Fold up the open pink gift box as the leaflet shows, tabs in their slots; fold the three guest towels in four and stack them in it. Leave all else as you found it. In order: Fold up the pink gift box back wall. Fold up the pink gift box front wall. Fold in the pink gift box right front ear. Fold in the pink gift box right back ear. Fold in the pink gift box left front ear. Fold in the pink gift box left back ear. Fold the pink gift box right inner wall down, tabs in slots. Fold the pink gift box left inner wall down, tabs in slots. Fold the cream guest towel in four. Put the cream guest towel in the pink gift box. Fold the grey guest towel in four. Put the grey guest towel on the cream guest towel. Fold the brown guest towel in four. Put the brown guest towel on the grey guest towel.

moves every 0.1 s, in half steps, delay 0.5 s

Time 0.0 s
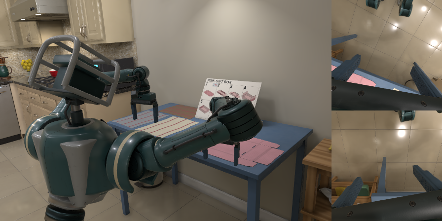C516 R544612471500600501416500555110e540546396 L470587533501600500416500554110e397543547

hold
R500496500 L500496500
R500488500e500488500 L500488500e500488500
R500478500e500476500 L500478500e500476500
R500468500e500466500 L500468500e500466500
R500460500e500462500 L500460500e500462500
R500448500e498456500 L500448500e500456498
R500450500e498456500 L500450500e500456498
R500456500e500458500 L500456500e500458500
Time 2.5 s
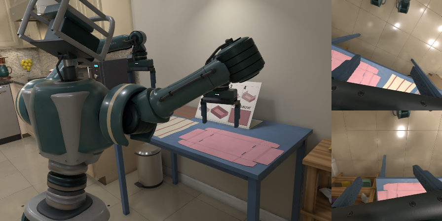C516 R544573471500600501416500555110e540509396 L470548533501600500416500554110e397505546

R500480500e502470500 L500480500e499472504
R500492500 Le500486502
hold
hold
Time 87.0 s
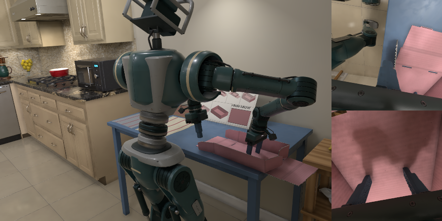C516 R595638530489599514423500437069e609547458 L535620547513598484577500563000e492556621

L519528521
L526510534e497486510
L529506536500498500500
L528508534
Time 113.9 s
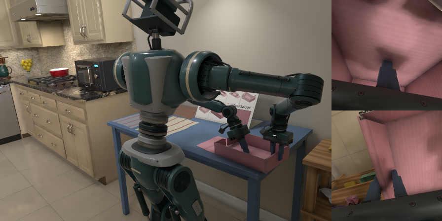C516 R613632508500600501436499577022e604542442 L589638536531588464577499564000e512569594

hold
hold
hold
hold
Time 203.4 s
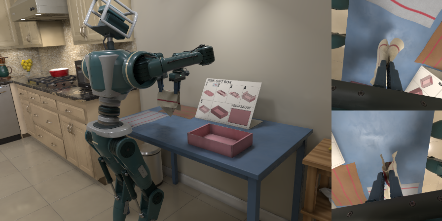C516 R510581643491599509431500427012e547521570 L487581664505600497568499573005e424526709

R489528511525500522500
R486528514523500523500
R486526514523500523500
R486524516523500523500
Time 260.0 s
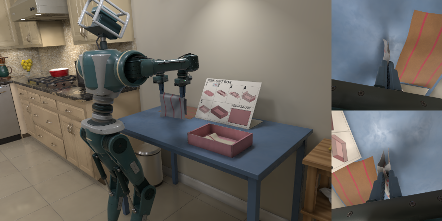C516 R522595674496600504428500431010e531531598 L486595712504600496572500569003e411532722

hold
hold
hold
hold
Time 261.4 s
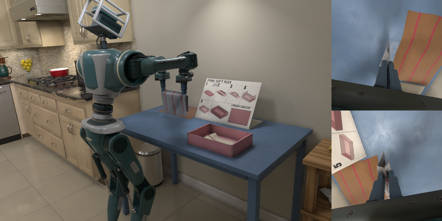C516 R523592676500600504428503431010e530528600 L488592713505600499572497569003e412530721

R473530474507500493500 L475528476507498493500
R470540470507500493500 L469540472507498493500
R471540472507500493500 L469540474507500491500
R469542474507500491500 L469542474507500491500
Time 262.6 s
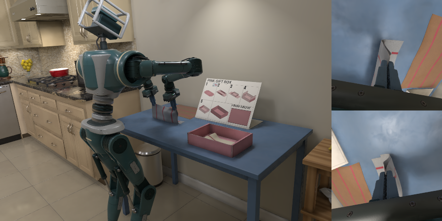C516 R505615659517597520429526434003e534538587 L470615696521597516570474567003e398540726

R468540469507500493500 L467540471507500493500
R471532474507500493500 L471532474507500493500
R473528474507500491500 L473530474507500491500
R475526475507500491500 L473528476507500491500
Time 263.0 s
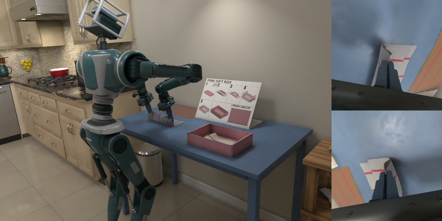C516 R498625652523594526431535436003e533546586 L462626689528594522567465566003e396547725

R484516486e493518505 L484516486505500495500
R495506495502502498500e497504506 L495504495
R500500500 L500500500
R500500500500500500500
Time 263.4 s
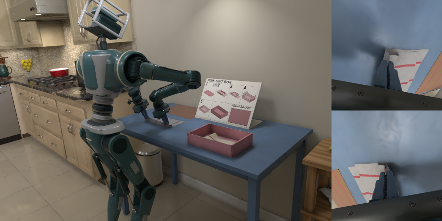C516 R491633646529591531434542438003e531554586 L456633683533590527565458563003e395555723

R498500498500500500507 L500500500500500500510
R497498496498500502500 L496498497500500502508
R495496493497500504515 L493496495497500504516
R493494495497498504500 L493494493
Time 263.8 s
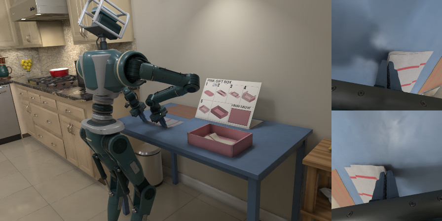C516 R489635644531589534434546440003e530557587 L454635681535589529564455562003e395558722

R491494493496500503506 L493494493497500504511
R489492490493500507500 L489492489493500507500
R485486488490500511505 L486486486490500511505
R484484484489500511500 L482484485488500513500
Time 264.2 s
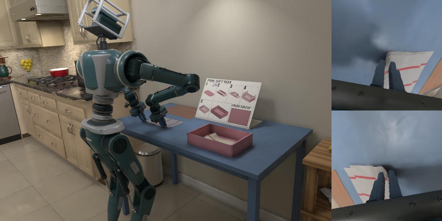C516 R489634643530590533434544440019e530556586 L453635681534590528564456563014e395558722

R488484486489496511504 L482484483488498513504
R503486504490484511500 L486484484489486509500e506488503
R521488525491472509504 L490486487491474507504e510500497
R529490536491466507500 L496488485491468505500e511508495
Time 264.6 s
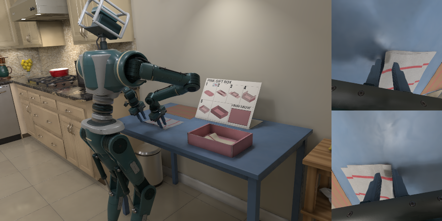C516 R486632641525593528432538437030e531555586 L451633678530592524566462565030e394557723

R527488538491466507504 L498488484489466505504
R523486539491466507500 L500488482489464505500
R519486541491464505503 L503488480490466503503
R517488543491464505500 L507488481490466503500
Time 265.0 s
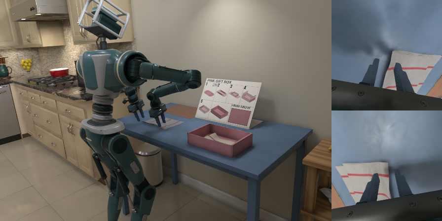C516 R487629643514596523439527425038e532549585 L448629675520596518559473576038e395555723

R515488542491464505504 L509488481490466503504
R511492540492464503500e491478535 L513492481490466501500
R509498540490464501504 L517498480490466499504
R505500539490464501500 L518500482490466499500
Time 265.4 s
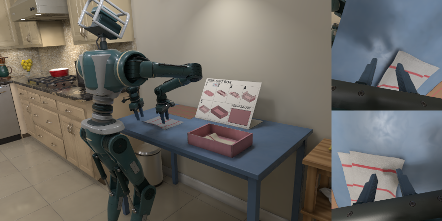C516 R492626651505598519460519410045e533541588 L448627671514598515538481590045e397557722

R503500539490466503504 L520500485488466498504
R501498536490466501500 L522500485488468498500
R499500534490464499503 L524500487490468497503
R498500532490464499500 L526500487490466497500
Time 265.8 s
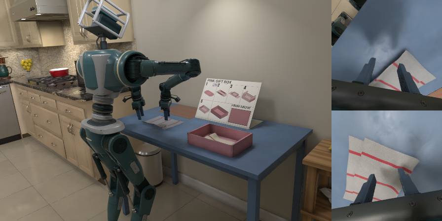C516 R494625659499599513482512402053e531537596 L451625667511599511517487598053e400561720

R496500532490464499500 L526500489490466497500
R496500532494464499500 L526500489495466495500e515510490
R496500530498466500500 L527500494499466496500
R499500526500466500500e485500522 L527500494500466498500
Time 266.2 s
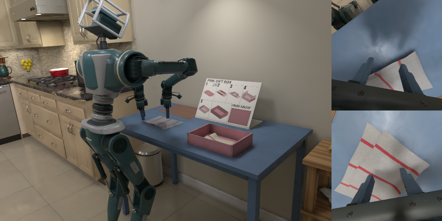C516 R494625668496600503511504401060e527538604 L456625664510599505489496599060e401564718

R497500526500466500500e485498520 L527500495502466498500
R497500526502464500500e485502520 L527500495503466496500
R497500526502464500500 L527500497501466496500
R499500524500466500500 L527500497500464498500
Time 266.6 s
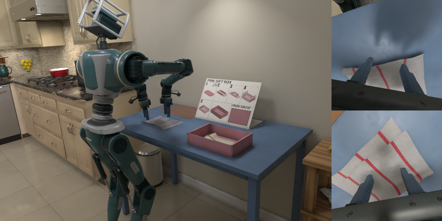C516 R493625674497600498533500406060e523539612 L461625662512599504467500594060e405567715

R497500522500468500500 L525500497502468498500
R498500514500480500500 L514500498502480498500
hold
hold
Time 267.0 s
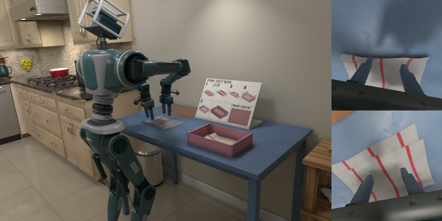C516 R493625679497600498557500418060e519540616 L467625661512599508444500583060e409570712

hold
R502522498
R500542498
R499552496
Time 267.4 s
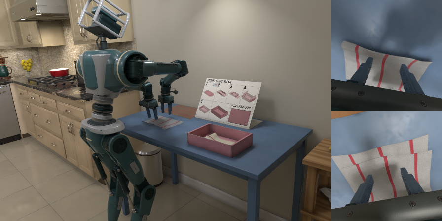C516 R492625682497600497569500428060e517541619 L470625661512599511431500572060e412572709

R500548498
R500534498
R500518500
R500510500
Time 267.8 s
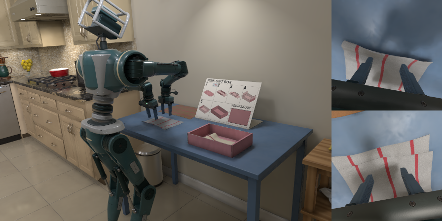C516 R492629682497600497569500427060e516544619 L470625661512599511431500573060e412572709

R500510500
hold
hold
hold
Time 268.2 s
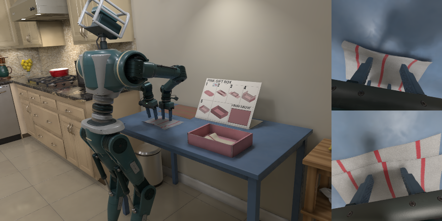C516 R492637682497600497569500427060e515548619 L470625661512599511431500573060e412572709

R502502502
R505502505
R507502509e495496505
R509502511
R510502513
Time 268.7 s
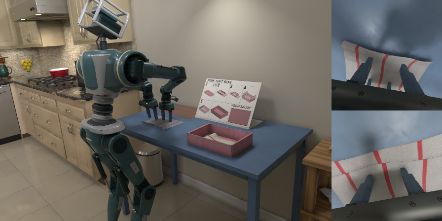C516 R492638682497600497569500427060e514549619 L470625661512599511431500573060e412572709

R510502513
R510502513
R509502511
R509502511
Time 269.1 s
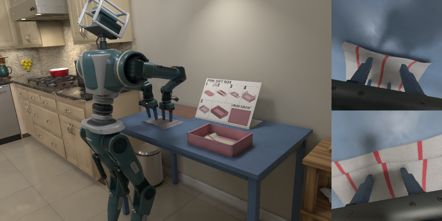C516 R493638683497600497569500427060e514549620 L470625661512599511431500573060e412572709

R508502513
hold
hold
hold
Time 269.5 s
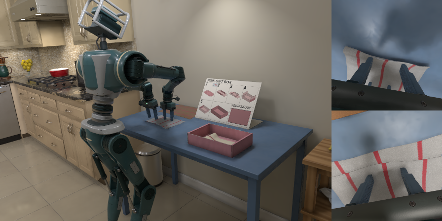C516 R496638686497600497569500427060e512550622 L470625661512599511431500573060e412572709

L513510512502500498500
L523520523504500497500
L529524528507500495500
L529522526507500495500
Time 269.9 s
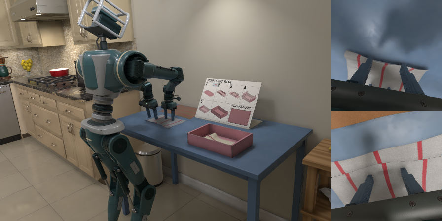C516 R497638687497600497569500427060e511550622 L470625661512599511431500573060e412572709

L529522526505500495500
L525524525505500495500
L516530516
L505532505
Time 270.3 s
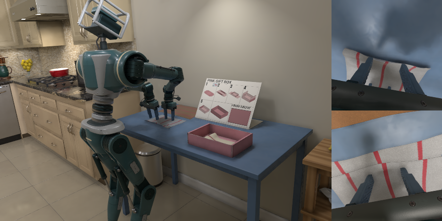C516 R497638687497600497569500427060e511550622 L473628664513598513431500573060e412572709

L502524500e501504496
R502504500 L500516500e502500498
R502506500 L500512500
R500506500 L500510500
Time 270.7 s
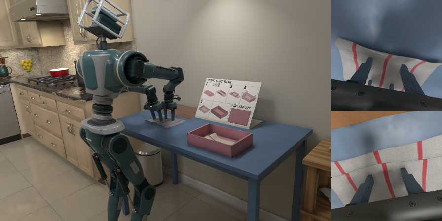C516 R497638687497600497569500427060e511550622 L479634670517597517431499573060e412573708

L500506500
hold
hold
R500506500500500500496 L500508502500500500496
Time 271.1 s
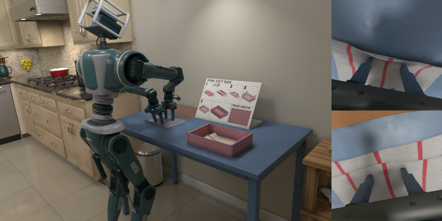C516 R497638688497600498569500427060e511550622 L479638670517597517431499573060e412574707

hold
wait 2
R502508500500500500494 L500508502500498502494
hold
hold
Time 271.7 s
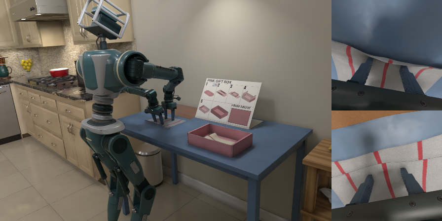C516 R497638688497600498569500427056e511550622 L479638670518597517431499573056e412574707

L498508502
R500508498498500500494 L498508502500500500494
hold
hold
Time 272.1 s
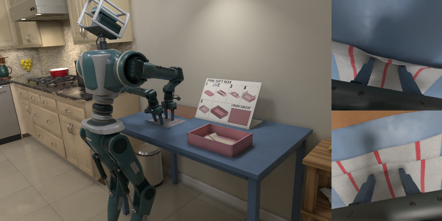C516 R497638688498600498569500427050e511551622 L479638670517597517431499572050e413574707

hold
R500508498500500500495 L498508502500500502495
hold
hold
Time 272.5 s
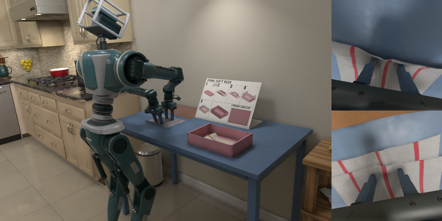C516 R497638688498600498569500427045e511550623 L479638670518597517431500573045e412574707

hold
R500508498498500502494 L500508500500500500494
hold
hold
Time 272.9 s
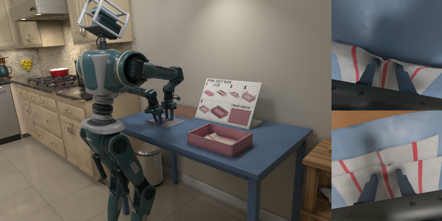C516 R497638688498600499569500428040e511550622 L479638670517597517431499573040e412574707

L498508502
R500508498500500500494 L498508502500500502494
hold
hold
hold
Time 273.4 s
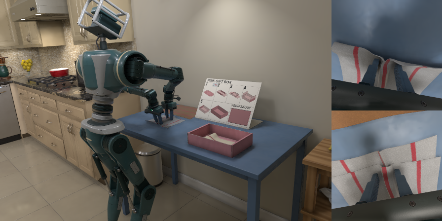C516 R497638688497600498569500428035e511551622 L479638670518597517431499573035e412574707

R500508500498500500494 L498508502500498500494
hold
L498508502500500502500
R500508498
R500508498500500502494 L500508500500500502494
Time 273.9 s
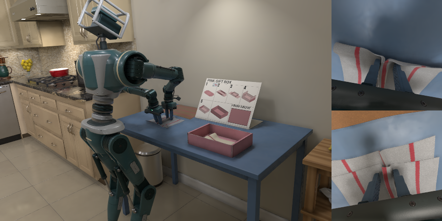C516 R497638688498600499569501428029e511550622 L479638670517597517431499573029e413574707

hold
L498508502
hold
R500508498498500500494 L498508502500500500494
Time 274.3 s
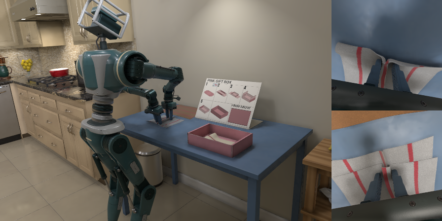C516 R497638688498600498569500428023e511550623 L479638670517597518431499573024e412574707

hold
hold
hold
R500506500500500502494 L498508502500500502494
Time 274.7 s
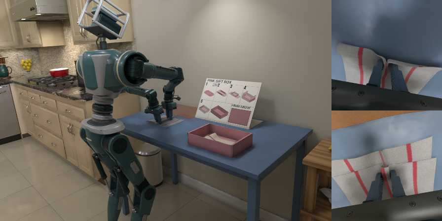C516 R497638688498600498569500428015e511551622 L479638670517597518431499573015e413574707

hold
L498506502
hold
R500506500500500500494 L498506502500498502495
hold
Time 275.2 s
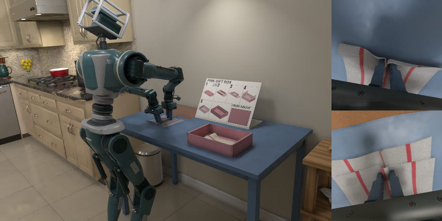C516 R497638688498600498569500428013e511551622 L479638670518597518431499573010e412574707

hold
hold
R500504500
hold
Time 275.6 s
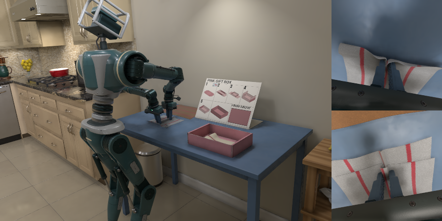C516 R497638688497600498569500428012e511551622 L479638670517597518431499573007e413574707

L498504500
R500502500
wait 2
R500500500500500500505
R500496500500500500510 L496504499500500500490
R502494500500502500503
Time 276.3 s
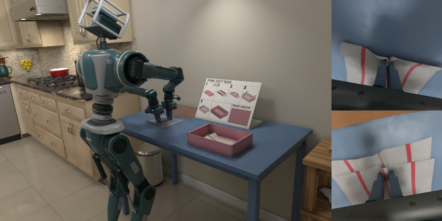C516 R497638688497600498569500428012e511550622 L479638670517597518431499572004e413574707

R500492502
R497496504500500500504
R493498507500498500514
R493500507
R493502507
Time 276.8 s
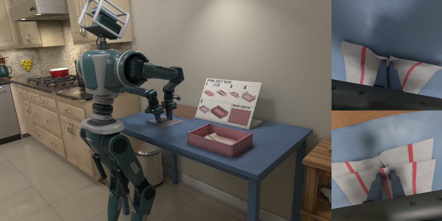C516 R497637687497600498569500427019e511550622 L479638670517597518431499572004e412574707

R496506503
R498508502
R502510500
R502510500
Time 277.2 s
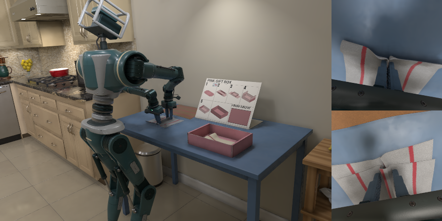C516 R496636688497600498569500428030e511550623 L479638670517597518431499572004e412574707

R500508500
R500508500500500500496
R502508498
R503506496500500500490
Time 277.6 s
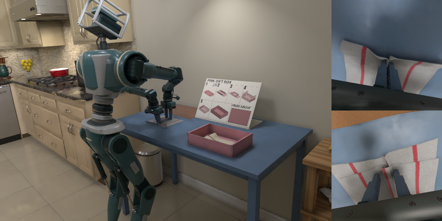C516 R496638689497600498569500428030e509551624 L479638670517597518431499572004e412574707

R505506495
R505508495498500500497
R505508495
R505506495498500500494
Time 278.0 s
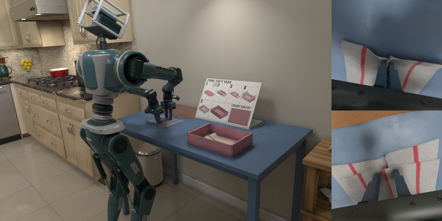C516 R495638689497600498569501428027e509551623 L479638670517597518431499572004e412574707

R505508493
R505508495500500500493
R505506495
hold
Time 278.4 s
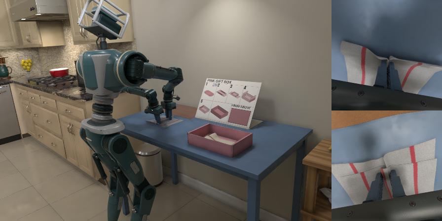C516 R496638689497600498569500428018e510551623 L479638670517597518431499572004e412574707

R504506497498500500495
R504506497498500500495
R503506496498502500495
R503506496500502500495
